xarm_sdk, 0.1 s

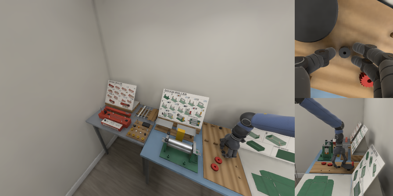R 769 -351 31, 0 1 -100, -94 -34 0, 33, tips 0 -28 176, 15 27 178, -15 27 178. Base. Camera 138 29 827, 75 35 -56, 42 -91 -1
arm.set_servo_cartesian([768.8, -351.3, 30.8, -179.8, 0.4, -70.1])
arm.set_gripper_position(182)
arm.move_thumb(0.0, -28.2, 176.3)
arm.move_index(15.2, 27.1, 177.9)
arm.move_middle(-15.2, 26.9, 178.2)
base.move(0.0, 0.0, 0.0)

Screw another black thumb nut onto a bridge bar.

arm.set_servo_cartesian([768.9, -351.3, 31.1, -179.8, 0.4, -70.1])
arm.set_gripper_position(149)
arm.move_thumb(0.0, -24.2, 176.3)
arm.move_index(15.2, 23.1, 177.9)
arm.move_middle(-15.2, 21.9, 178.2)
